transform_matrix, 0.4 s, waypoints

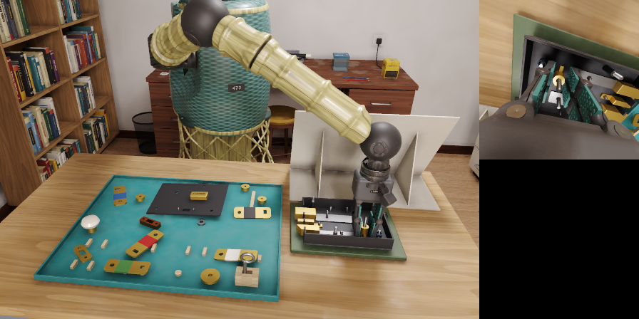R 828 174 45, 0 0 -100, -34 -94 0, 25. Base. Camera 1492 -305 641, -85 21 -48, 24 97 0
matrix: 0.939 -0.344 0.000 0.828 -0.344 -0.939 0.000 0.174 0.000 0.000 -1.000 0.045; gripper: 0.025
base: 0.000 0.000 0.000

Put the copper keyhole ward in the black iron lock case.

matrix: 0.939 -0.345 -0.003 0.829 -0.345 -0.939 -0.012 0.174 0.001 0.012 -1.000 0.062
base: 0.001 0.000 0.000
